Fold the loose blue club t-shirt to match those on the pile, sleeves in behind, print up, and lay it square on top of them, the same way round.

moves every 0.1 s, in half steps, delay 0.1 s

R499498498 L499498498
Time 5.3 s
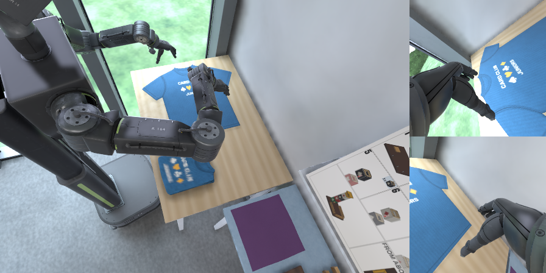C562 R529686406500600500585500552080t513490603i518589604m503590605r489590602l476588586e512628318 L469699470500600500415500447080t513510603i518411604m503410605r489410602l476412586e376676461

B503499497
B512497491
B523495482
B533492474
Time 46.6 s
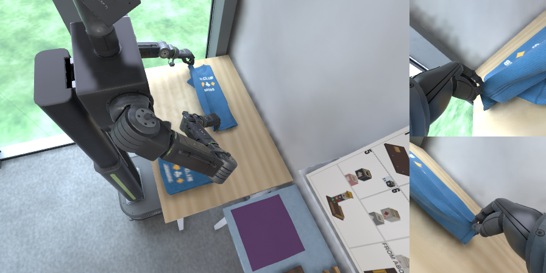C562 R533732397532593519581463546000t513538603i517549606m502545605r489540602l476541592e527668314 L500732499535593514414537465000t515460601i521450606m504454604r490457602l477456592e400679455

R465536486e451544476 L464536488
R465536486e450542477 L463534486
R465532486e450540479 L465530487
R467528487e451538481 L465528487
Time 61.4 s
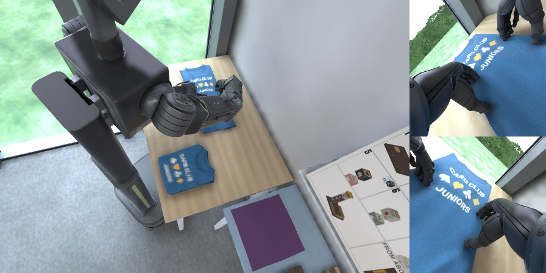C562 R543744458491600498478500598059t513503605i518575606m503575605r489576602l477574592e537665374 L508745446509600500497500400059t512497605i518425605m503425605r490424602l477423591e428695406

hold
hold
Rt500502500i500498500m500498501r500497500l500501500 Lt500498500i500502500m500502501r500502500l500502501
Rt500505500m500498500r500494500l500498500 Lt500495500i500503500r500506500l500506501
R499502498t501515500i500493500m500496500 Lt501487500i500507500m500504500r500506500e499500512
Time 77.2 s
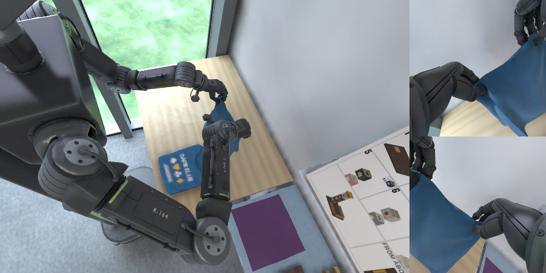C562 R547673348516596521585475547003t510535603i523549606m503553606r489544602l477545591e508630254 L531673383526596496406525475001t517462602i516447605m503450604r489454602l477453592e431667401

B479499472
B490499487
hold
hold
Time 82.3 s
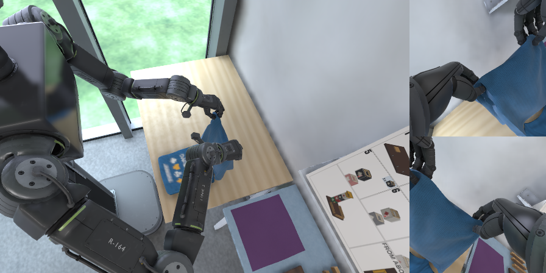C562 R540673331518596519589475539003t509535603i523549606m503553606r489544602l477545591e492630240 L527673368526596494404524484001t517462602i516447605m503450604r489454602l477453592e429667394

R517522508497504499500 L519522507503496501500e517488518
R516526506i494484493 L517526508503496501500e514490516
R513530505 L514530507502496499500e509490515
R509536505499502498500 L509536505e507490521
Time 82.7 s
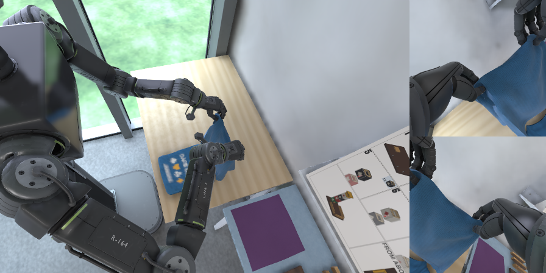C562 R543677333518597518589476538003t509535603i522549606m503553606r489544602l477545591e493631243 L530677368525597495405524482001t517462602i516447605m503450604r489454602l477453592e431666396

R504542503 L505542502e503490525
R494546501 L496546500501500497500e493498519
R486544498500500496500 L486544498500500496500e483506510
R472536491502500495500 L471534494500500496500
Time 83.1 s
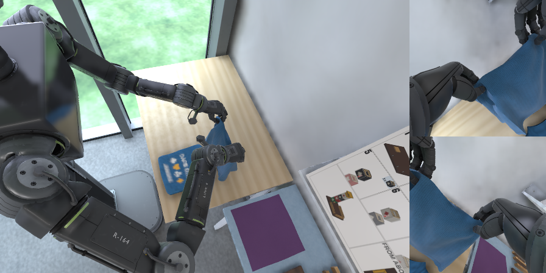C562 R544683333519597518590476537003t509535603i521549606m503553606r489544602l477545591e492634245 L532683369526597496405525481001t517462602i516447605m503450604r489454602l477453592e432665399

R461522487502500495500 L460524490500500496500
R449514482502500495500 L449514486502500495500
R443510482502500495500 L443512482501500493500
R442512481504500494500 L442512481
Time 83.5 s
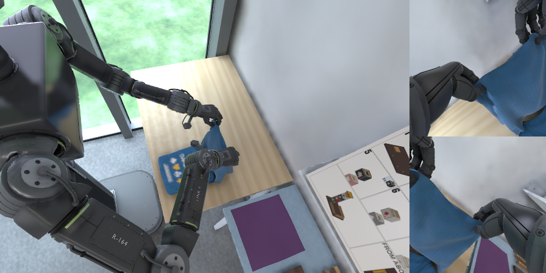C562 R539688331522596518589473537003t509535603i521549606m503553606r489544602l477545591e489637243 L527688367528596497406527481001t517462602i516447605m503450604r489454602l477453592e426667400

R443514482504500494500 L443514482501500493500
R446518483504500494500 L446518483501500493500
R449520484501500493500 L448520482501500493500
R451522485501500493500e476512482 L451522485501500493500
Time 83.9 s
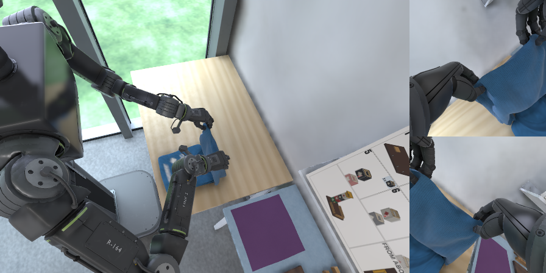C562 R531690328525595520588469536003t509535603i521549606m503553606r489544602l477545591e484640238 L518690364532595497407531481001t517462602i516447605m503450604r489454602l477453592e417670399

R454524486503500492500e477510484 L454524486501500493500
R458524486 L457524487501500493500
R461526487504500494500 L459526488501500493500e462506498
R464526488502500495500 L464526488501500493500
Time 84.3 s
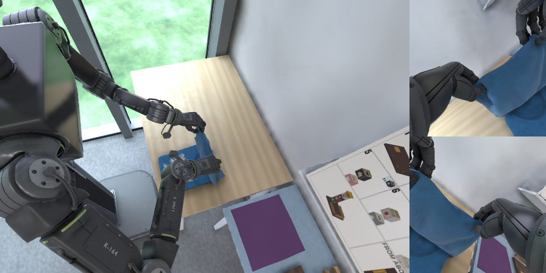C562 R524694326529593521587465536003t509535602i521549606m503553606r489544602l477545591e480642235 L511694362536593498408535481001t517462602i516447605m503450604r489454602l477453592e409672398

R466526489502500495500 L467526491
R469524490502500495500 L472524491502500495500
R472522493502500495500 L472524493502500495500
R475522494502500495500 L477522493
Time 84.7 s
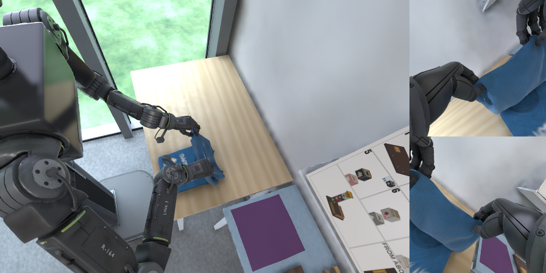C562 R519698324531592523586462535003t509536602i521549606m503554606r489544602l477545591e476644234 L506698360539592499409538482001t517462602i516447605m503450604r489454602l477453592e404673397

R480520494502500495500 L480520494500500496500
R485514496 L485514496
hold
R496502500
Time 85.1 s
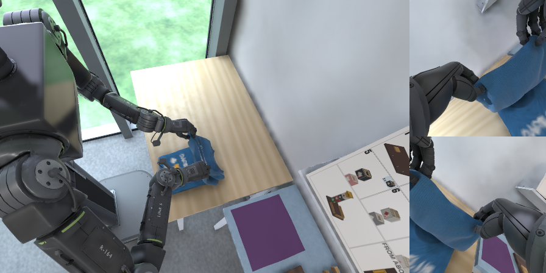C562 R516702323534591524585460535003t509536602i521549606m503554607r489544602l477545591e474646233 L503702359541591499410540482001t517462602i516447605m503450604r489454602l477453592e400673396

hold
hold
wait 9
R490506498501500497500 L491506500501500497500
R485514496 L485514496500500496500
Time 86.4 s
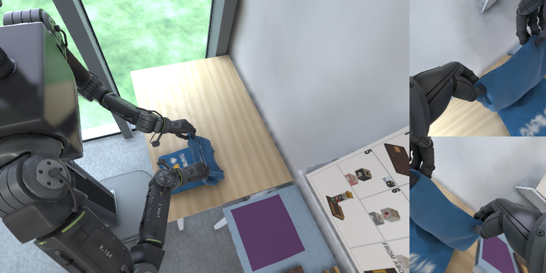C562 R515702323534591524584459535003t509536602i521549606m503554607r489544602l477545591e473646233 L503702359541591499410540482001t517462602i516447605m503450604r489454602l477453592e399673396

R474522492502500495500 L475522494501500493500
R469528490503500492500 L469528490501500493500
R464534488503500492500i496482492 L462536489501500493500
R459540488503500492500 L459542488502500490500
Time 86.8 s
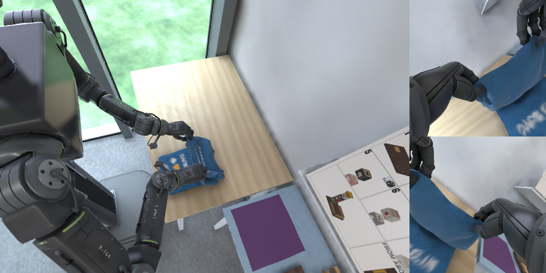C562 R513705322536590524584457534003t509536602i521549606m503554607r489544602l477545591e471648233 L500705358544590500412543482001t517462602i516447605m503450604r489454602l477453592e396674395

R454546486505500491500t507525487 L454546486502500490500e456500481
R451548485504500489500 L451548485502500490500e455498479
R448552482504500489500i494483493 L449550484501500488500m501507497e456498476
R446552483504500489500e469522505 L446554483501500488500e458496476
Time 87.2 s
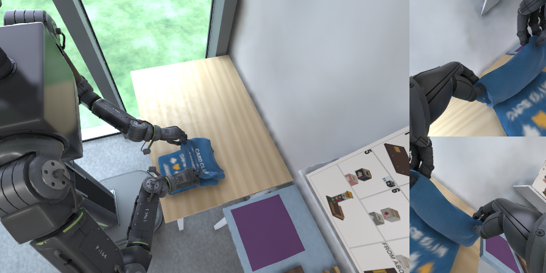C562 R506712320540588526581452533003t509536602i523549606m503554607r489544602l477545591e466651233 L494712356548588501414548483001t517462602i516447605m503450604r489454602l477453592e389674392

R443554482506500489500m501486494e469524510 L444556480501500488500e463496478
R443554482506500489500t508525487i498481492 L444556480503500488500
R445554482504500489500 L443554482503500488500
R443552482504500489500 L443552482502500490500
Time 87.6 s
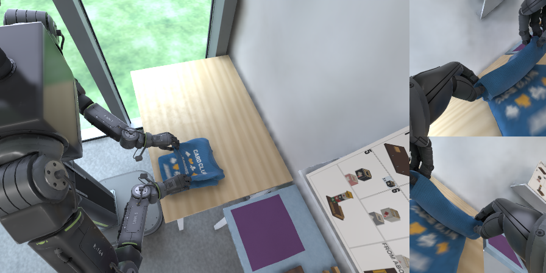C562 R498721317546584528578447532003t508536602i518549606m503554607r489544602l477545591e461655234 L486721353554584502417553483001t517462602i516447606m504450605r489454602l477453592e383673388

R445548482502500490500l500499500 L446546483502500490500
R447542485503498492500i494483492 L448542482500500491500
R451538485503500492500 L451538485500500491500
R454532486 L456534485501502493500
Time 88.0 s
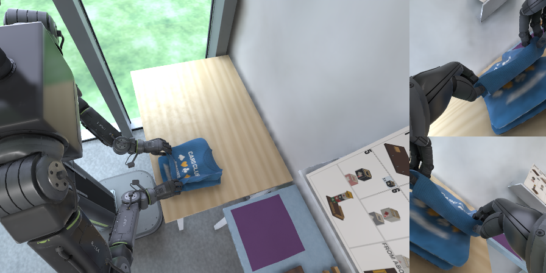C562 R489729314551581530575441531002t509536603i524548606m504554607r489544602l477544591e454660236 L476729350559581503421559483001t517462602i516447606m504450605r489454602l477453592e380673387

R461528487502500495500t507526486 L461528487
R467522491i492485493 L467522491500500496500
R477514493 L477514493501500497500
R487508495499500498500i494483492 L488508497
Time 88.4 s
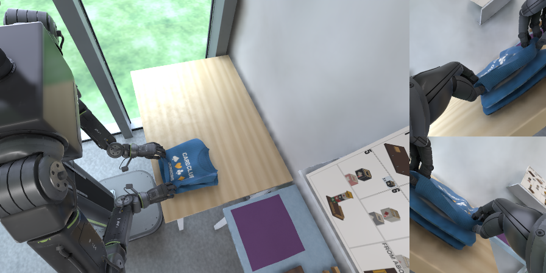C562 R484733312553579531573439530003t509536603i522548606m504554607r489543602l477544591e451661238 L471733348561579503422561484001t517462602i516447606m504450605r489454602l477453592e380673386

Ri501481491r500499500
Ri503481492
hold
hold
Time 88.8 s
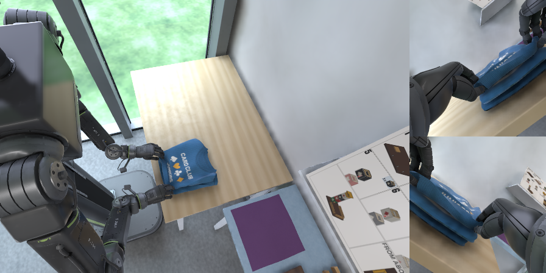C562 R483734312554578531573438530003t506536603i513549605m503554607r489543603l477544591e450662238 L470734347562578504423562484001t517462602i516447606m504450605r489454602l477453592e380673386

R497500499500500500500t510524488i503483493m501487495l500501500 Lt499483492i500516495m500506498
Rt508512496i503489496m500491497r500503500l500504500 L496498500t498486493i500515495m500505498
R497498499t507498501i503498499m500496498r501506500l499507500 Lt497491496i501512496m500504498r500499500l500499500
R496498497t507494502i504501500r501506500l500507500 L496496500t496502500i501506498m500501499r500496500l500495500
R495496498t506490501i503505499m500500498r501510500l500506500 L496496500t496511502i501500499m500497500r500493500l501496499
R496494500t504494501i502502500m500499499r500507500 L496494500t495510502i500500499m500498501r500495500l500495499
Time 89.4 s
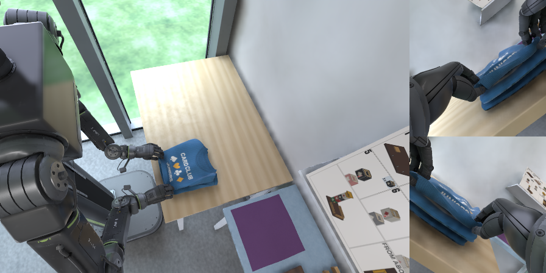C562 R482734311554578532573438530008t511530604i517550606m503552606r490548602l476551591e450662238 L469734347562579504423562485004t516466603i517448605m503449605r489452602l477450592e379672386

R496494500t503490499i502506499m500505499r500508500l500507500 L496494500t496513501i500496500m500494500r500493500l500494500
R496494500t500497500i500502500m500502500r500502500l500504500 L496494500t498508500i500497500m500497500r500497500l499495500
R496494500t499495500i499505500m500506500r500505500l500507500 L496494500t499509500i500495500m500495500r500494500l499493500
R496494500t498498500r500503500 L495494498t500502500i500498500m500498500r500497500l500496500
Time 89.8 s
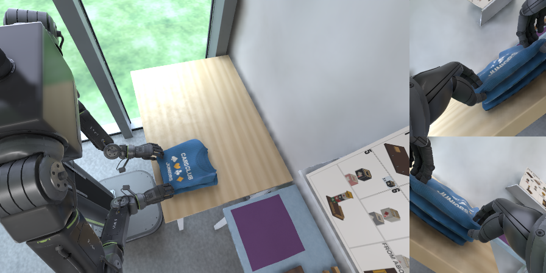C562 R481733311554578531573438530020t514522604i518555605m503555605r490556602l476557591e450661237 L469733347562579504423562485021t512478604i517445605m503444605r489445602l477444592e378672387

R495494498t499496500i499505500m500505500r500505500l500506500 L495494498t501503500i500495500m500496500r500495500l500494500
R493492499t499499500i500502500m500502500r500502500l501502500 L492492497t501501500i500497500
R488492497t500496500i500504500m500504500r500504500l501504500 L488492497t501503500i500495500m500496500r500496500l500495500
R482490495t500498500i500502500r500502500l500502500 L482490495i500497500l500497500
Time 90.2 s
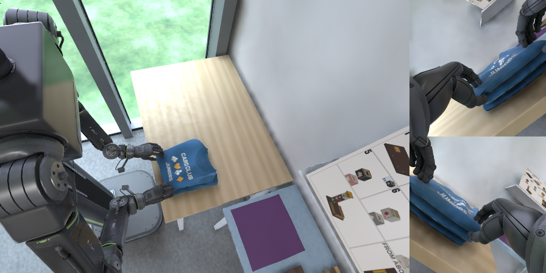C562 R481732311554578531573438530028t513519605i517560605m503559605r490560602l477562592e450661236 L468732347562579504423562485028t512481604i517441605m503441605r489440602l477438592e378672387

R475488494499500503500t500496500i500504500m500504500r500504500l500504500e484494485 L476490491t500504500i500496500m500496500r500496500l500497500
R470486492t500498500i500502500r500502500l500502500e478494482 L471486489499500503500l500498500
R471482489499500503500t500496500i500504500m500504500r500504500l500504500 L470482492t500504500i500497500m500496500r500496500l500497500
R474478488498500505500t500498500i500502500m500502500r500502500l500502500 L471476496498500505500
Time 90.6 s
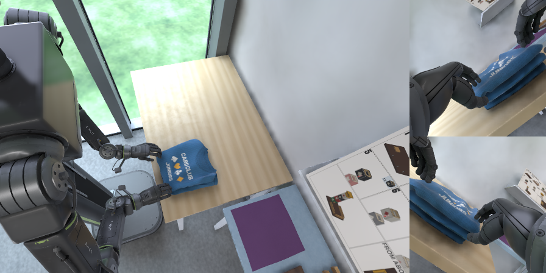C562 R477730310553579531573439530035t512516605i517563605m503564605r490564602l477566592e447660233 L464730345561579503422561484036t513485604i518436605m503436605r489436603l477434592e374671387

R479470488497500508500t500495500i500504500m500504500r500504500l500504500 L476470500498500510500t500504500i500496500m500496500r500496500l500496500
R483464488495500513500t500498500i500502500m500502500r500502500l500502500 L478466501498500514500i500497500m500498500r500498500
R488460484492500517500t500495500i500505500m500504500r500505500l500503500 L481460507496500520500t500504500i500496500m500496500r500496500l500496500
R492458484491500519500l500502500 L482456508497500521500
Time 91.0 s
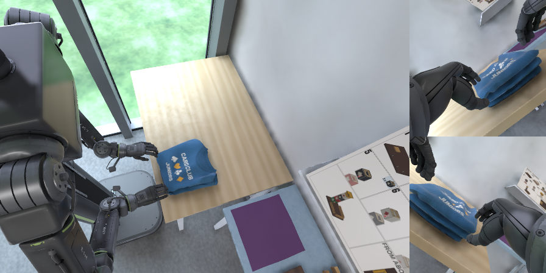C562 R473726307548582529577444531042t512512605i517567605m503567605r490567602l477569592e447656228 L460726345556583503419556484044t512489604i518432605m503433605r489432602l477430592e368668388

R495466489494500516500l500502500 L488466508l500498500
Rl500502500 L493480503497500508500
L497492504
hold
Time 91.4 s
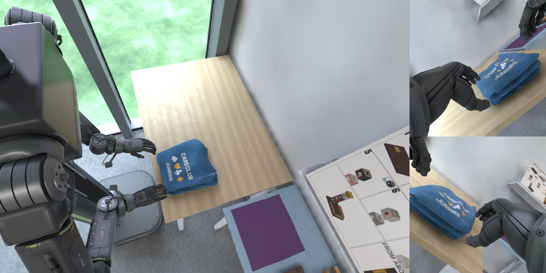C562 R472721305542587527581451533048t512509605i518570605m503570605r490571602l477572592e448652225 L458721346549587501414549483048t512491604i518430605m503430605r489430602l477428592e364666388

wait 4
R500500500
R503502501 L501500502
hold
R501500502
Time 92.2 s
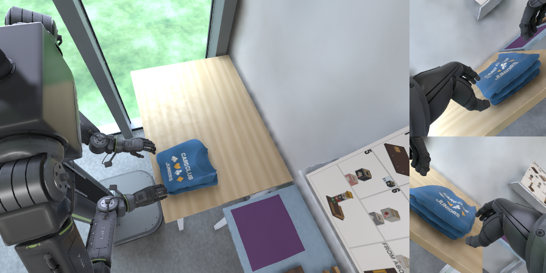C562 R473721305541587527581451533048t512509605i518570605m503570605r490571602l477572592e448652225 L458721346549587501414549482048t513491604i518430605m503430605r489430602l477428592e364666388

hold
hold
R506498499498500501500m500501500 L503498505501498502500t500501500i500499500
R512494497496502502500t500499500i500501500r500501500l500501500 L508496512502496504500m500499500r500499500l500499500
R523492493494504505500 L514492520502492508500
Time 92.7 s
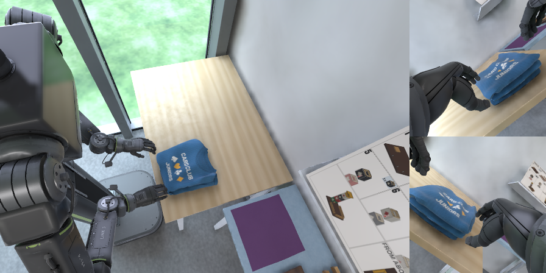C562 R473721305541587526581452533049t512509605i518570605m503570605r490571602l477572592e448652225 L458721346549587501414549482048t512491604i518430605m503430605r489430602l477428592e364666388

R532490492492506506500t500498500i500502500m500502500r500502500l500501500 L520490528502490510500t500502500i500498500m500498500r500498500l500499500
R540488492491508509500i500501500r500501500 L525490535504486514500
R547486491489508510500t500498500i500502500m500502500r500502500l501500500 L530488541504484514500t500502500i500498500m500498500r500498500l500498500
R555486490487510510500 L535488547503484516500
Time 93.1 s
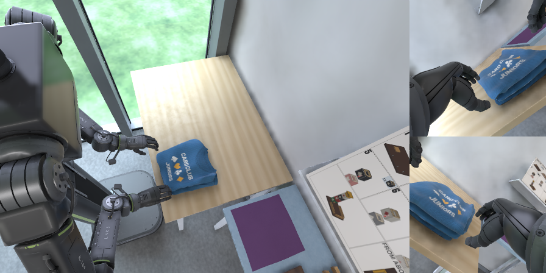C562 R478720304539590521584456532052t512507605i518572605m503572605r490572602l477574592e451650223 L461720351544590505413544478052t512493604i518428605m503428605r489428602l476426592e364667386

R562486491486510513500t500498500i500502500m500502500r500502500l500502500 L542488551502484519500t500502500i500498500m500498500r500498500l501500500
R567488493487508515500 L546490556500486520500l501500500
R573488495489506518500t500497500i500502500m500503500r500502500l500503499 L550490556500490520500t500502500i500498500m500498500r500498500l500499499
R581490498490504520500e548478504 L557494560497494521500t500502500l500498499
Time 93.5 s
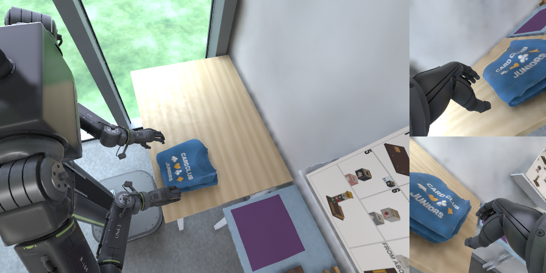C562 R488718302533594513588465531056t512505605i518574605m503574605r490574602l477576591e456648223 L468718359534594509411535471056t512495604i518426605m503426605r489426603l477425592e369669387

R586496504492502521500t500497500i500503500m501502500r500503500l500502499e553480509 L566498562495496522500t500502500i500498500m500498500r500498500l500498499
R595504509492500521500i500502500r500502500e557486518 L575506562493498523500t500502500i500498500m500498500
R596512512492500521500i500502500m500502500r500502500l499504499 L582514561493500523500t500502500r500498500l499496499
R594520516492500521500 L579524556493502523500t500502500i500498500m500498500l499495499
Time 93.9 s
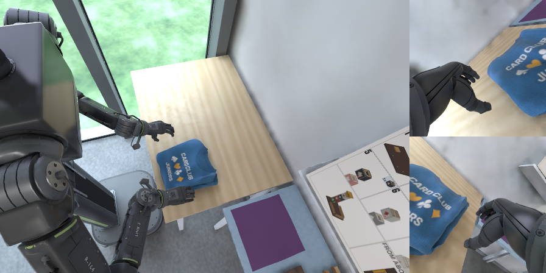C562 R500718302523597508592475531061t512503605i518576605m504576605r490577602l478575592e462645224 L476718368523597508409525468059t512497604i518425605m503424605r489424603l478426592e377671390

R588526518492500521500 L575534551492500521500
R575534518494500520500 L561542542493500519500
R560540516495500518500 L549548534492500517500
R549544515496500515500 L539552526493500514500
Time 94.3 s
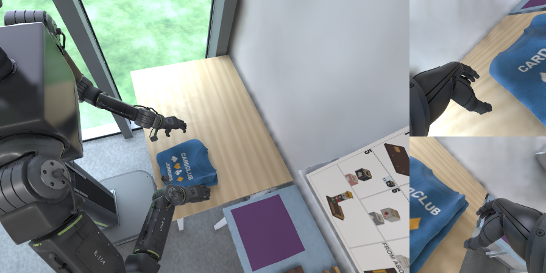C562 R515723305510599503594489532062t512502605i518577605m503577605r490577602l477578591e471647232 L490725376510599504406511468063t512498604i518423605m503423605r489423603l477423591e394674395

R540546515497500512500 L532552521495500513500e556498507
R533546513496500511500 L527550516496500511500
R527542511497500508500 L525546511497500508500
R520536510496500506500 L519540509498500505500
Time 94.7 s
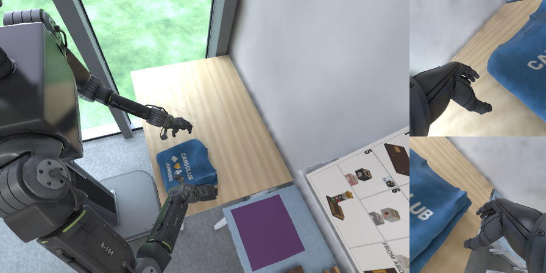C562 R521730307503600502594496533062t512502605i518577605m503577605r490577602l477578591e474649237 L494732379503600501406504467063t512498604i518423605m503423605r489423603l477423591e400673395

R515528508 L514530507498500505500
L509518505
R504508503
hold
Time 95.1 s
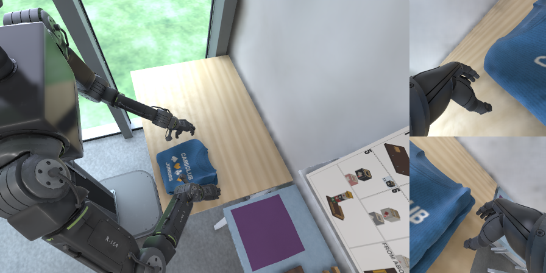C562 R524735308500600500595500533062t512502605i518577605m503577605r490577602l477578591e476651242 L497738381500600500405500468063t512498604i518423605m503423605r489423603l477423591e405673395

hold
hold
R497498504 L497500495
R495498509 L497502488
R493498514 L495504485
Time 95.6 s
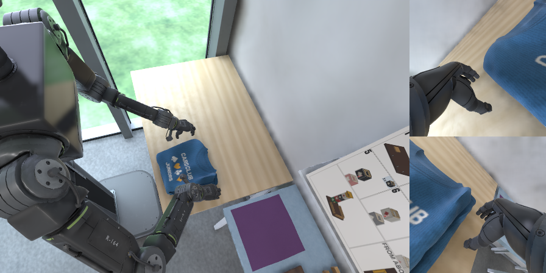C562 R525736308500600500595500533062t512502605i518577605m503577605r490577602l477578591e476651243 L497738380500600500405500467063t512498604i518423605m503423605r489423603l477423591e406673394

R492498515e507500510 L496504482
R492498517 L497502479
R494498516 L498500477
R492500517 L500496476
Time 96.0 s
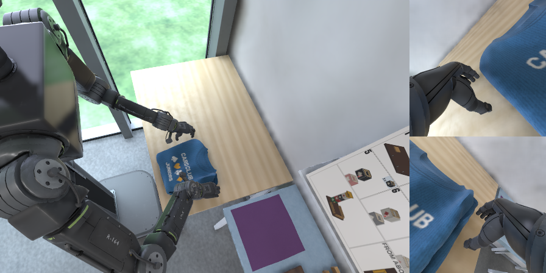C562 R524736310500600500595500533062t512502605i518577605m503577605r490577602l477578591e476652244 L497739378500600500405500467063t512498604i518423605m503423605r489423603l477423591e406674393

R492500517 L502490475
R492500517 L503486474
R492498517 L503482474
R493498514 L506480475
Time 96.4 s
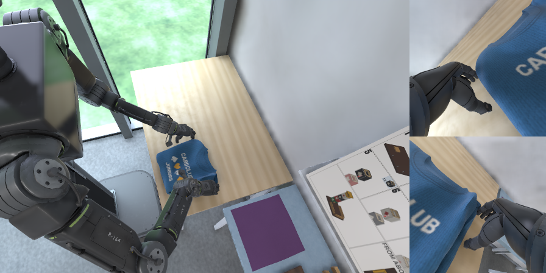C562 R523736313500600500595500533062t512502605i518577605m503577605r490577602l477578591e476652245 L498738374500600500405500467063t512498604i518423605m503423605r489423603l477423591e406674390

R494498511 L505482478
R494498511 L505482478
R495498509 L505484478
R495498509 L504484480
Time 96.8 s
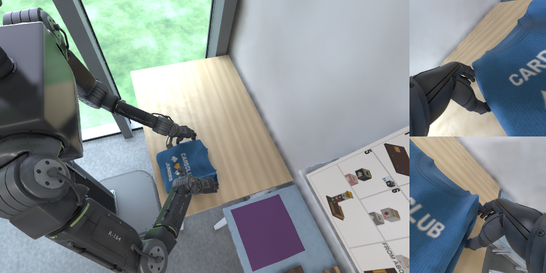C562 R522736315500600500595500533062t512502605i518577605m503577605r490577602l477578591e476653247 L499735369500600500405500467063t512498604i518423605m503423605r489423603l477423591e407674387

L505486482
R496498506 L504486485
Rt501499500 L502488486
hold
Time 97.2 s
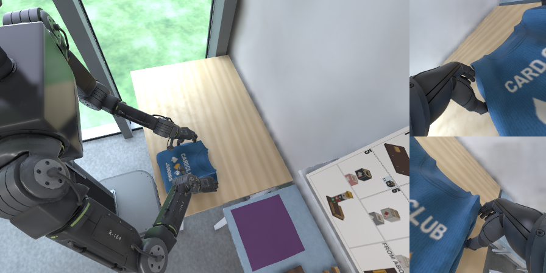C562 R522736316500600500595500533062t512502605i517577605m503577605r490577602l477578591e476654247 L500733367500600500405500467063t512498604i518423605m503423605r489423603l477423591e408674386

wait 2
L498498501
R496498502
hold
Ri501501500
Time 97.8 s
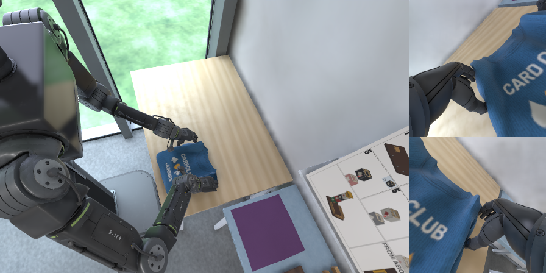C562 R522736316500600500595500533063t513501605i517577605m503577605r490577602l477578591e476654247 L500732366500600500405500467063t512498604i518423605m503423605r489423603l477423591e408674385

R498498501
hold
hold
R496498502
hold
hold
R498498501
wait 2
Ri500499501 L497498499496500497500
R496498502 L498496496492500497500
Ri500499500 L499494494489500496500e499500516
